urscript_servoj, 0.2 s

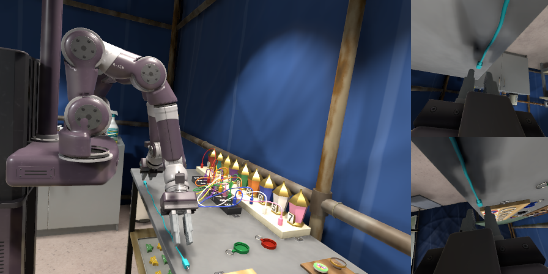R joints -1 -7 96 75 -73 48 -21, 299 -344 877, -3 -71 -71, 100 -4 0, 22. L joints -33 18 66 86 -47 51 -11, 300 185 878, -3 71 -71, -100 -4 0, 22. Torso joints 740. Base. Camera 81 -902 1223, 40 91 -12, 91 -39 12
servoj([-0.0133, -0.1191, 1.6800, 1.3172, -1.2734, 0.8342, -0.3590]) # right
rq_move(194) # right
servoj([-0.5793, 0.3178, 1.1445, 1.5012, -0.8289, 0.8950, -0.1845]) # left
rq_move(194) # left
set_torso([0.740])
set_base([0.000, 0.000, 0.0000])

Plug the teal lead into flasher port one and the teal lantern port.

servoj([0.0367, -0.0791, 1.6810, 1.3056, -1.3600, 0.8105, -0.3276]) # right
servoj([-0.5588, 0.3251, 1.1734, 1.4970, -0.8821, 0.8701, -0.1596]) # left
